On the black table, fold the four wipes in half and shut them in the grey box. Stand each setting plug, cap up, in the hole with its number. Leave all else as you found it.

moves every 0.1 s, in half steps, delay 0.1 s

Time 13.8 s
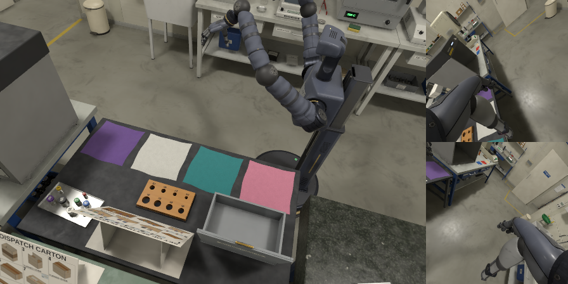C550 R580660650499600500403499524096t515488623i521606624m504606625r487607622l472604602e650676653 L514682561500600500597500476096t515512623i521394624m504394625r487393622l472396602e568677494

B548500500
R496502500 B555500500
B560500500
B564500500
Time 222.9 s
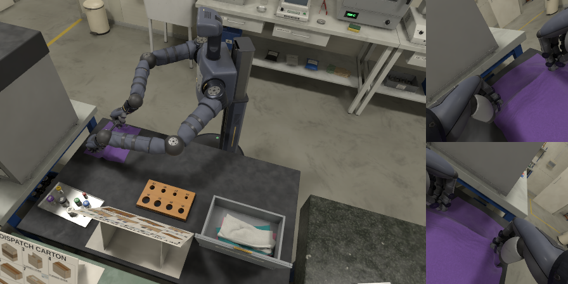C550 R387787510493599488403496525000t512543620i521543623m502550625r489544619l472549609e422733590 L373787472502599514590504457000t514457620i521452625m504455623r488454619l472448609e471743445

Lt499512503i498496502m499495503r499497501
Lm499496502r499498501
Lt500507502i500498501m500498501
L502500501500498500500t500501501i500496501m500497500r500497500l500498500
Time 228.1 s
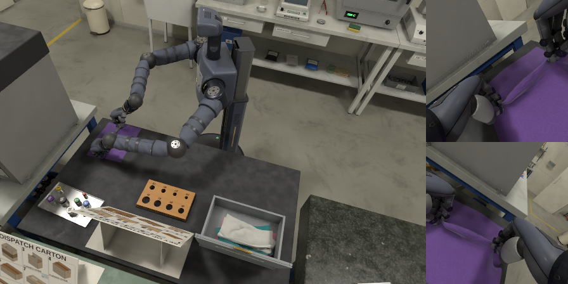C550 R387787510493599488403496525000t512543620i521543623m502550625r489544619l472549609e422733590 L375795473501599513593504463000t516467624i521453624m504453625r487453621l472451609e475746443

Lt506455476
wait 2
L501498498i497524486
L499490497t506456475
L498482499500502500500
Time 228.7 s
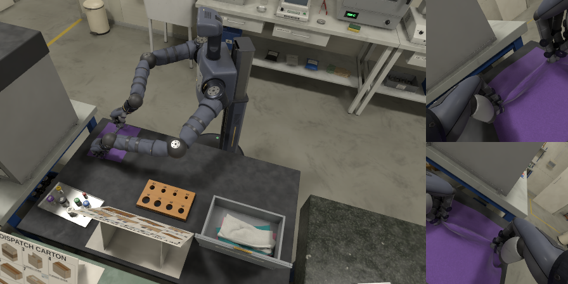C550 R387787510493599488403496525000t512543620i521543623m502550625r489544619l472549609e422733590 L376795473501599513593503463000t516466624i521453625m503452625r487453621l472451609e475746443

L497476501e494482499
L498474503503502499500e496486500
L497474501503502499500e495492501
L497478501e495492501
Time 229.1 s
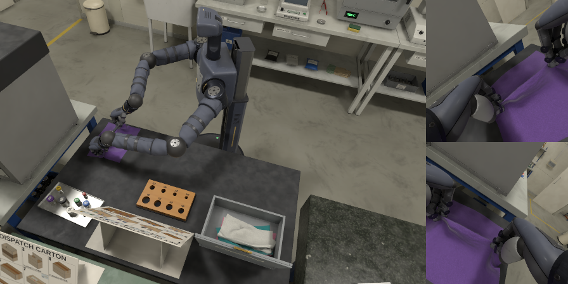C550 R387787510493599488403496524000t512543620i521543623m502550625r489544619l472549609e422733590 L375790473502599514592504462000t516466624i521452625m503452625r487453621l472451609e474743443

L497480501500504500500
L499486502
hold
hold
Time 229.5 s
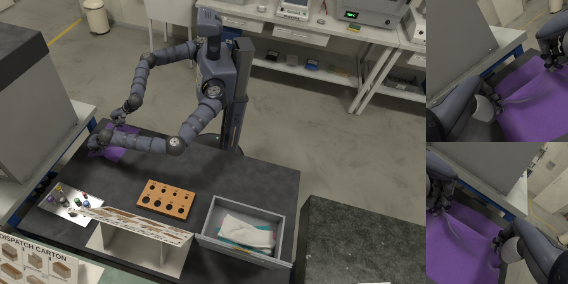C550 R387787510493599488403496524000t512543620i521543623m502550625r489544619l472549609e422733590 L375786473502599514591504460000t516466624i521452625m503452625r487453621l472451609e473742443

hold
R500486500498500499500 L500488500
R500472500 L500474500
R499458502 L502460501503498499500
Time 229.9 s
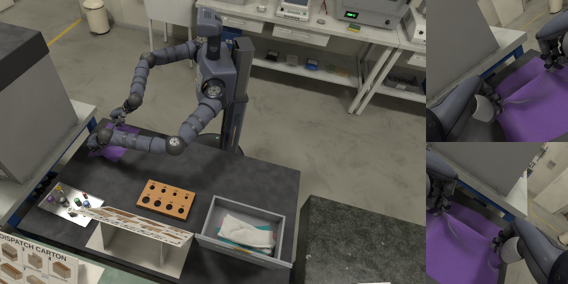C550 R387785510493599487403496525000t512543620i521543623m502550625r489544619l472549609e422733590 L374785473502599514591504460000t516466624i521452625m503452625r487453621l472451609e473742443

R499452502499498502500 L502452501
R499446502497496501500 L501446498503498499500
R499446502 L500448500500496500500
R497450505500496500500 L501452503500494500500
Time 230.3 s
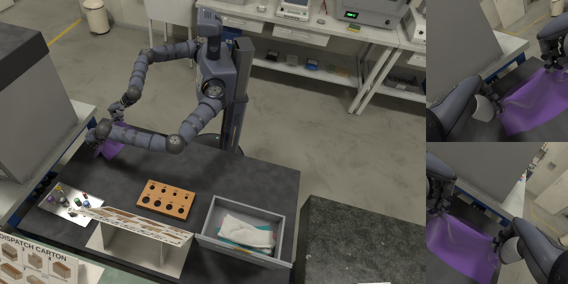C550 R387774510493599486403496523000t512543620i521543623m502550625r489544619l472549609e422727592 L375774473502599516592504461000t516466624i521452625m503452625r487453621l472451609e473738443

R495456509500494500500 L503456506500494500500
R498460520500492500500e492484530 L509460517500492500500
R501462533500488500500e488488544 L514462531500490500500e508480493
R501466549500486500500 L520464544500488500500e510478492
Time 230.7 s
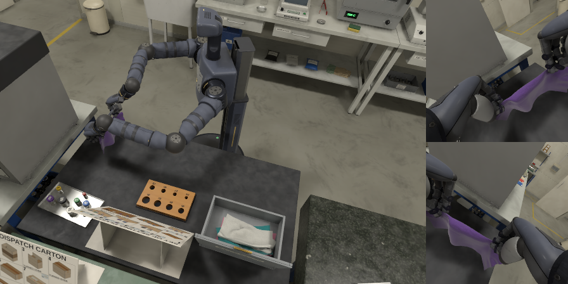C550 R386765513493599485402496518000t512543620i521543623m502550625r489544619l472549609e421722596 L376765475501599516594504467000t516466624i521452625m503452625r487453621l472451609e473734442

R502468559500486500500 L524468554500484500500e512480491
R504474565500484500500 L526474559501484498500e511484493
R504478565500484500500 L527476560501484498500
R502482559500484500500 L527480557500484500500
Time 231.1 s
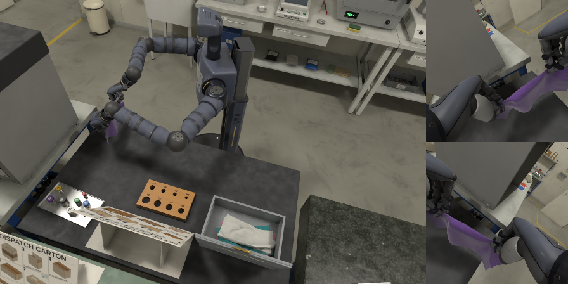C550 R387759526495599485400496506000t512543620i521543623m502550625r489544619l472549609e417720611 L381758487500599516597504478000t516466624i521452625m503452625r487453621l472451609e475730440

R503486555500484500500 L526486555500484500500
R504490553501484498500 L524490554501484498500
R502492552501484498500 L523490553501484498500
R501492554500484500500 L523492553500484500500
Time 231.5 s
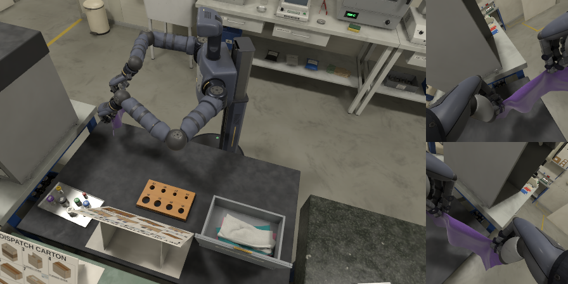C550 R388756538497599484400496494000t512543620i521543623m502550625r489544619l472549609e417719626 L387755499498599516599504490000t516466624i521452625m503452625r487453621l472451609e475728441

R502494552498484499500 L524494551500484500500
R501496547500486500500 L523496548500486500500
R501498542501488498500 L520496544500488500500
R501498533501490498500 L515498534500490500500
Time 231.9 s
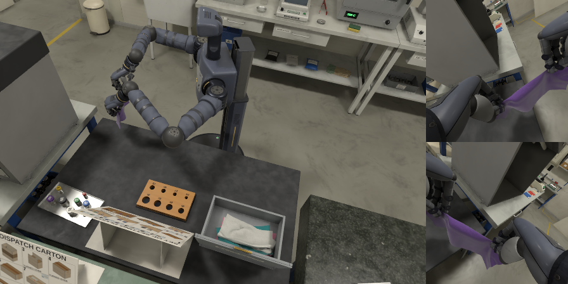C550 R388754549499599484402496483000t512543620i521544623m502550625r489544619l472549609e419720640 L391754510496599516600504501000t516466624i521452625m503452625r487453621l472451609e471726443

R499498525500492500500 L513500526500492500500
R499498513m504486493 L508500514
R501500503500498500500
R501500498
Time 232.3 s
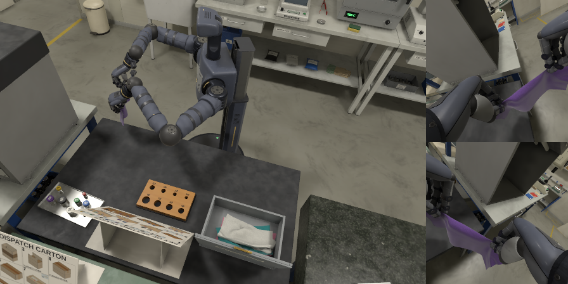C550 R388754554500599484403496478000t512543620i521544623m502550625r489544619l472549609e421720647 L393754515495599515600504506000t516466624i521452625m503452625r487453621l472451609e468726445

Rt508532481
hold
hold
hold
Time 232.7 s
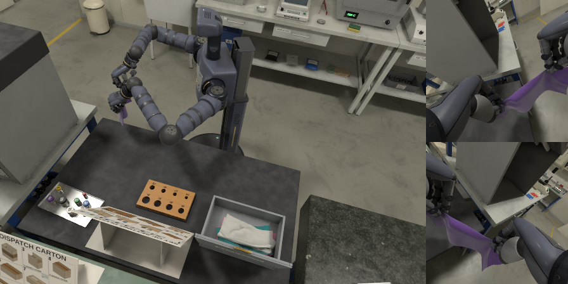C550 R388754554500599484403496478000t513543621i521544623m502550625r489544619l472549609e421720647 L393754515495599515600504506000t516466624i521452625m503452625r487453621l472451609e468726445

hold
B496500500
B488500500
B479500500
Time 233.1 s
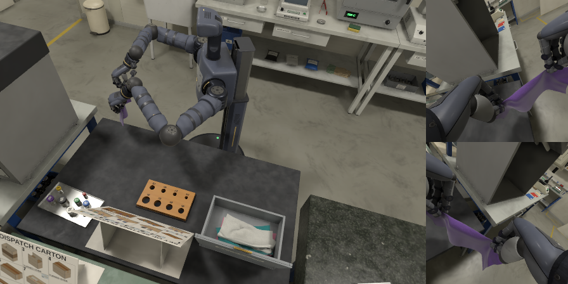C550 R388755554500599484403496478000t513543621i521544623m502550625r489544619l472549609e421720647 L394754515495599516600504506000t516466624i521452625m503452625r487453621l472451609e469726445

B471500500
R506496501 B463500500
L502498501 B456500500
B449500500
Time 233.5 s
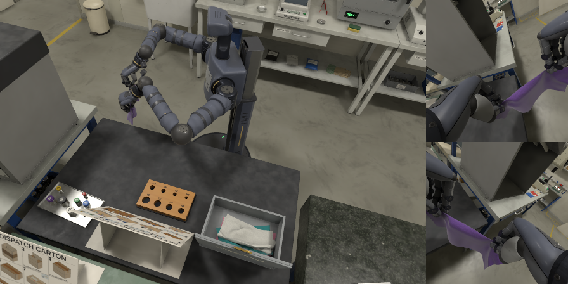C550 R403754556500599484403496478000t513543621i521544623m502550625r489544619l472549609e433720649 L408754517495599516600504506000t516466624i521452625m503452625r487453621l472451609e481726447

B444500500
B439500500
B436500500
B433500500
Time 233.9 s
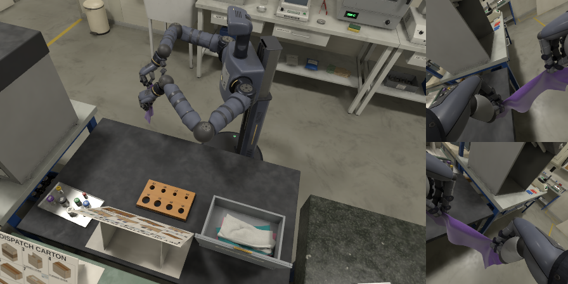C550 R428754561500599484403496478000t513543621i521544623m502550625r489544619l472549609e457720654 L433754522495599516600504506000t516466624i521452625m503452625r487453621l472451609e505726452

B431500500
B430500500
B431500500
B433500501
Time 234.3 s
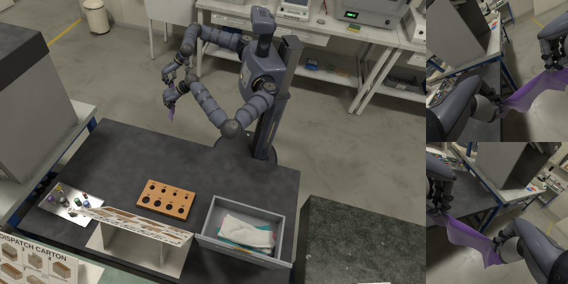C550 R458754566500599484403496478000t513543621i521544623m502550625r489544619l472549609e487720659 L463754527495599516600504506000t516466624i521452625m503452625r487453621l472451609e534726457

B435500501
B439500500
B444500500
B450500500
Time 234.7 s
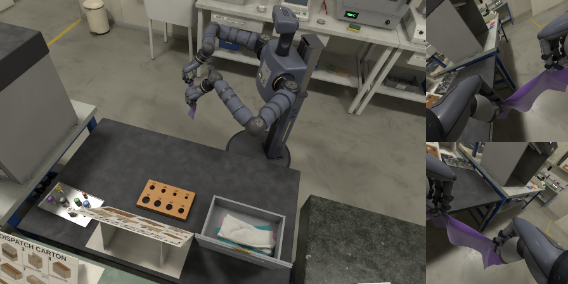C550 R486754571500599484403496478000t513543621i521544623m502550625r489544619l472549609e515720664 L491754532495599515600504506000t516466624i521452625m503452625r487453621l472451609e563726462

B456500500
B463500500
B470500500
B478500500
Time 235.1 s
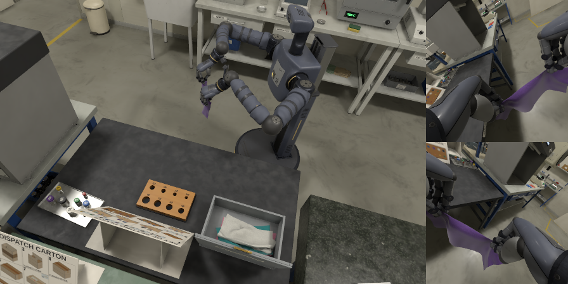C550 R504754575500599484403496478000t513543621i521544623m502550625r489544619l472549609e535720668 L509754536495599515600504506000t516466624i521452625m503452625r487453621l472451609e582726466

B487500500
hold
B502500505
B507500513
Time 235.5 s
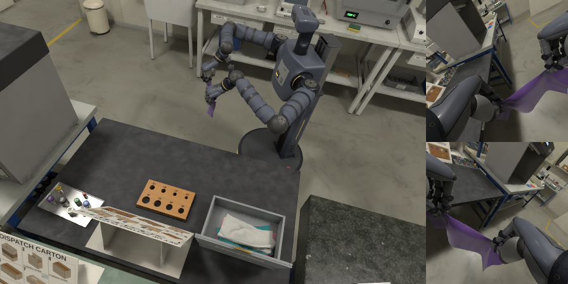C550 R508754575500599484403496477000t513543621i521544623m502550625r489544619l472549609e541720669 L514754536495599515600504506000t516466624i521452625m503452625r487453621l472451609e589726467

B510500523
L502500497 B513500532
R500500496 B517501540
L499500497500498500500 B521501548
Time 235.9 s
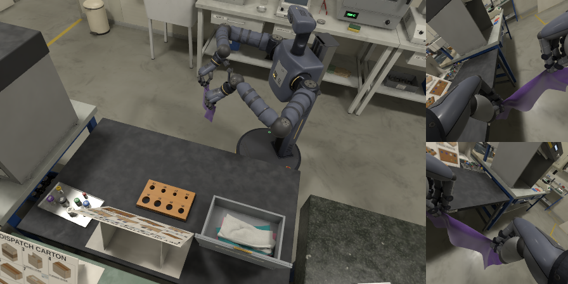C550 R505754564501599484405496470000t513543621i521544623m502550625r489544619l472549609e532720661 L514754525494599515599504514000t516466624i521452625m503452625r487453621l472451609e593726463

B524501553
L499502497 B526501559
B529502566
B531502572
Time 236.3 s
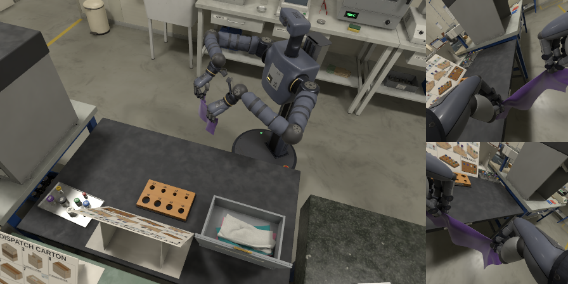C550 R501754537504599484411496454000t513543621i521544623m502550625r489544619l472549609e513720639 L516754500491599513595504531000t516466624i521452625m503452625r487453621l472451609e604726453

R502500497 B533502574
B534502576
B535503580
B535503581
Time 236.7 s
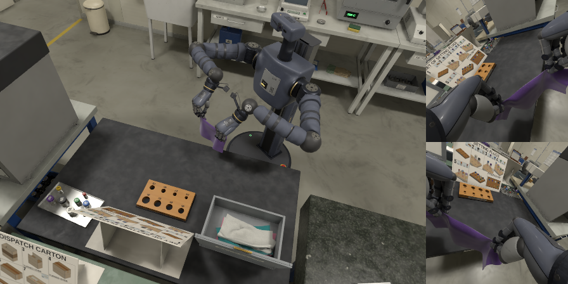C550 R504754500508599486424496435000t513544621i521544624m502550625r489544619l472549609e491720603 L527754468488599511585504552000t516465624i521452625m503452625r487453621l472451609e623726443

B535503580
B535503578
B535503577
B533503574
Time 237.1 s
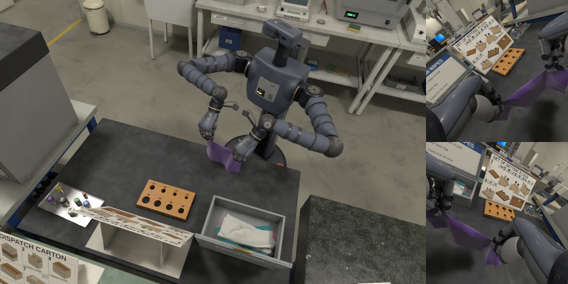C550 R516754463511599488443496418000t513544621i521545624m502550625r489544619l472549609e478720560 L546754438486599508569504572000t516465624i521452625m503452625r487453621l472451609e645726437

B531502570
B529502564
B527502560
B524502555
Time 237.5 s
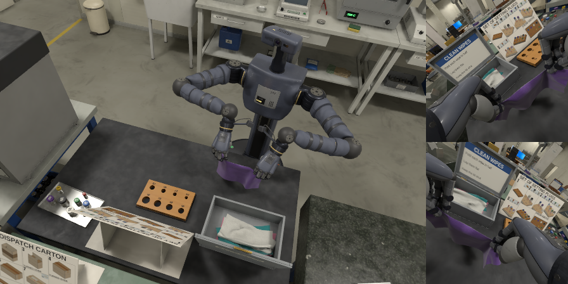C550 R533754434513599491461496408000t513544621i521545624m502549625r489544619l472549609e476720520 L568754416484599505553504585000t516465624i521452625m503452625r487453621l472451609e665726437

B521501547
B518501539
R498498503 L498498503 B514501532
B510501524
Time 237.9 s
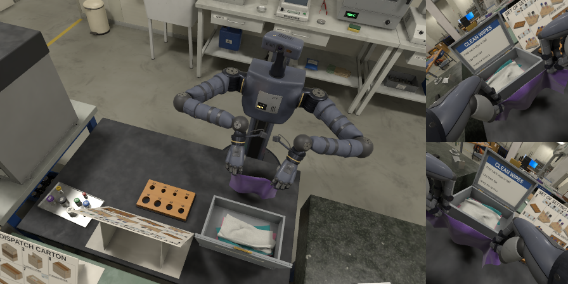C550 R547754418514599493475496403000t513544621i521545624m502549625r489544619l472549609e479720492 L584754404484599503540504591000t516465624i521452625m503452625r487453621l472451609e679726439

R498498503 B506501516
R498498503 L496498502
hold
hold
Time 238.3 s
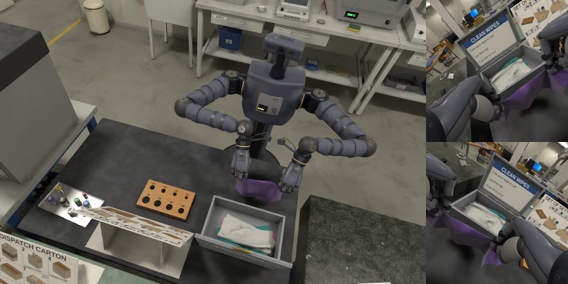C550 R551754414514599493478496403000t513544621i521545624m502549625r489544619l472549609e481720484 L588754402484599502537504593000t516465624i521452625m503453625r487453621l472451609e683726440

hold
hold
B500500500
hold
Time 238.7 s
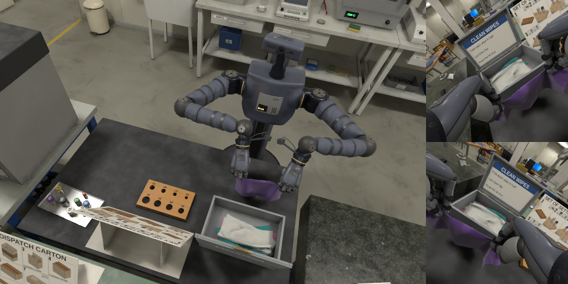C550 R551754414515599493478496402000t513544621i521545624m502549625r489544619l472549609e481720484 L588754402484599502537504593000t516465624i521452625m503453625r487453621l472451609e683726440

hold
hold
R498508499 L498508499
R496516495 L498516496
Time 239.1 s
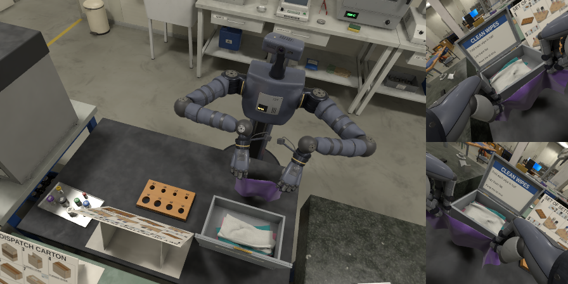C550 R551754414515599493478496403000t513544621i521545624m502549625r489544619l472549609e481720484 L588754402484599502537504593000t516465624i521452625m503453625r487453621l472451609e683726440

R492522493 L492524493
R490526489 L491528492
R487530486 L490530489
R486530485 L490530485
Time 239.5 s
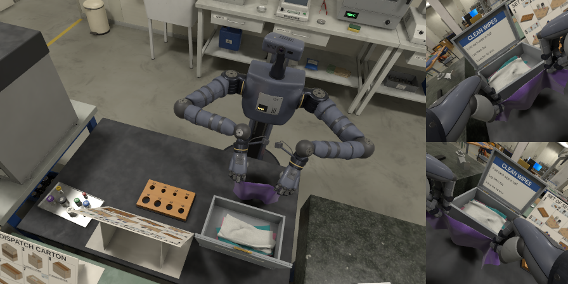C550 R549760412515599493478496402000t513544621i521545624m502549625r489544619l472549609e480723485 L587759401484599502537504593000t516465624i521452625m503453625r487453621l472451609e682728439

R485528482 L488528481
R484526479 L486526480
R485522475497500501500 L485524478
R484520472 L486520473497498501500
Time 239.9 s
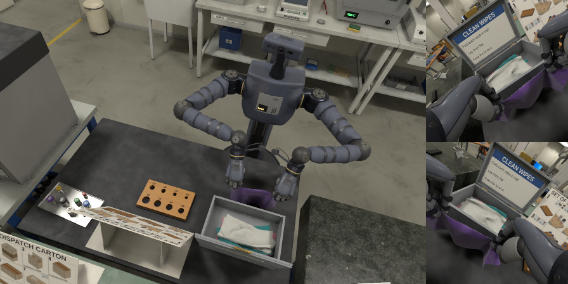C550 R546766408514599493478496402000t513544621i521545624m502549625r489544619l472549609e480726485 L584766396484599502537504593000t516465624i521452625m503453625r487453621l472451609e679731438

R482520471497500501500 L483518469496498502500
R483516469495500501500 L482516467494500503500
R485512466493500500500 L484514468495500501500
R485508466495500501500 L487508467495498501500e481502493
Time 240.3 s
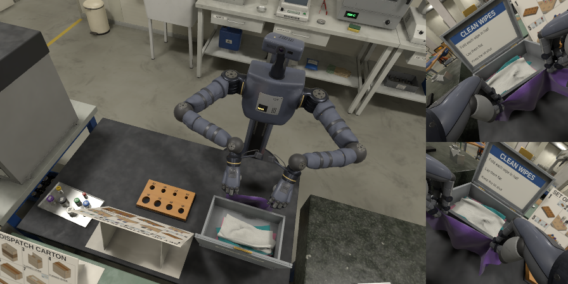C550 R542770401514599490478493403000t513544621i521545624m502549625r489544619l472549609e480729484 L580770389483599499537507593000t516465624i521452625m503453625r487453621l472451609e675734437

R488506465495502501500 L488506465496498502500e482500494
R489504463495502501500 L489504463495500504500e482502494
R489502463495500501500 L490502462494500503500e482502494
R489502463495500501500 L489502463495498501500
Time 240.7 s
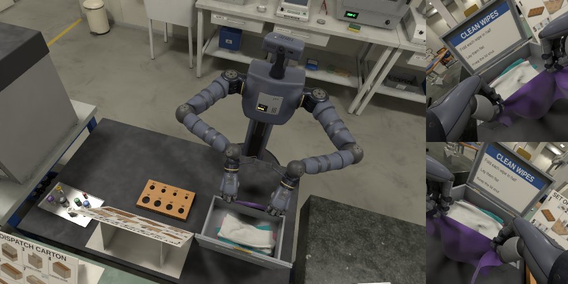C550 R539771393513598486478489403000t513544621i521545624m502549625r489544619l472549609e482730483 L577771381481598496536511593000t516465624i521452625m503453625r487453621l472451609e671734435

R489502463495502501500 L489502463495498501500
R489504463496502500500 L489504463
R489502463496500500500 L489502463496500502500
R488502465495500501500 L491502464496500502500
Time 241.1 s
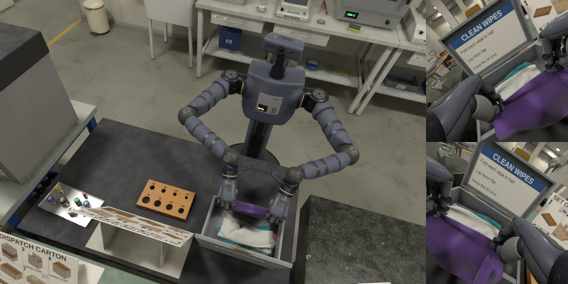C550 R537772384512598483477486404000t513544621i521545624m502549625r489544619l472549609e485731480 L575772373480598493535514593000t516465624i521452625m503453625r487453621l472451609e667735434

R490502469 L490502469496498502500
R493502473497500501500 L491502472
R493502477 L493502477497500501500
R494502483 L496502484
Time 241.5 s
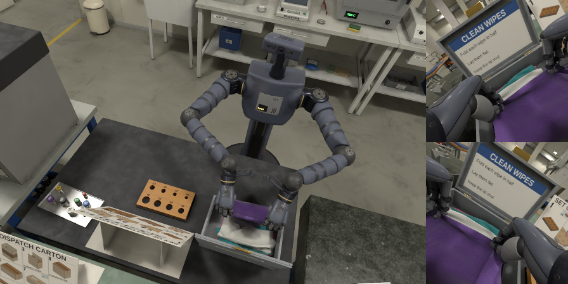C550 R535772378512597481477484404000t513544621i521545624m502549625r489544619l472549609e488731478 L573772366479597491534516593000t516465624i521452625m503453625r487453621l472451609e662736433

L498500492
R498500499497502501500
hold
R499500502500500500500
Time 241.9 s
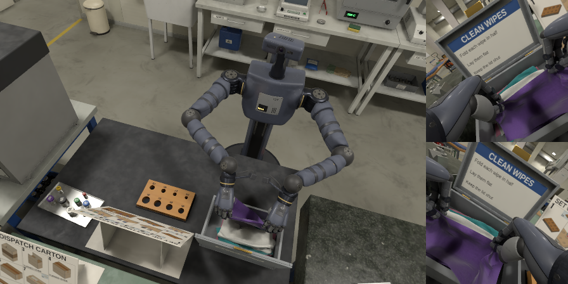C550 R534772376511597479477483404000t513544621i521545624m502549625r489544619l472549609e489732477 L572772364479597490534517592000t516465624i521452625m503453625r487453621l472451609e661736433

hold
R500498500
hold
hold
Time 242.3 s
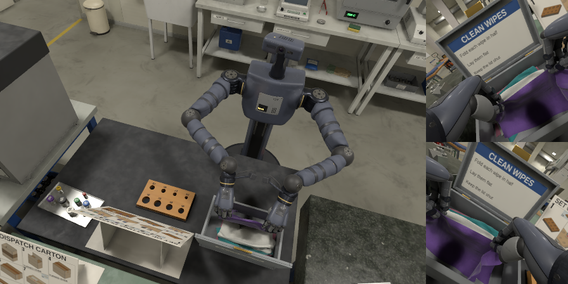C550 R534772376511597480477483404000t513544621i521545624m502549625r489544619l472549609e489732477 L572772364479597490534517592000t516465624i521452625m503453625r487453621l472451609e661736433

hold
R500500500
L500500500
R499502497500496500500 L499502497498502499500
R500504493499490502500 L499504495498504499500
R499506490501486503500 L499506490500504500500
R497506489500484504500 L498506487500506500500
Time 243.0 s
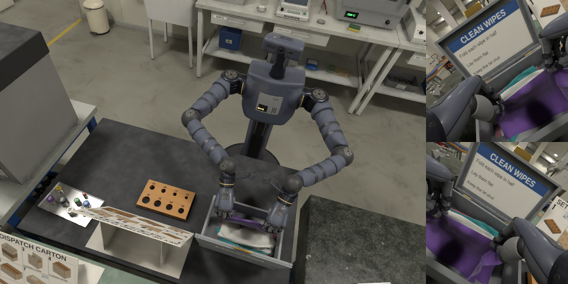C550 R534773375512597480480482404000t513544621i521545624m502549625r489544619l472549609e489732477 L572773364480597490536517592000t516465624i521452625m503453625r487453621l472451609e660736433

R498506487500484504500 L498506487498508499500
R498506487501484503500 L497506489498506499500
R498506487501484503500 L497504489498506499500
R497506489500484504500 L498506487499506497500
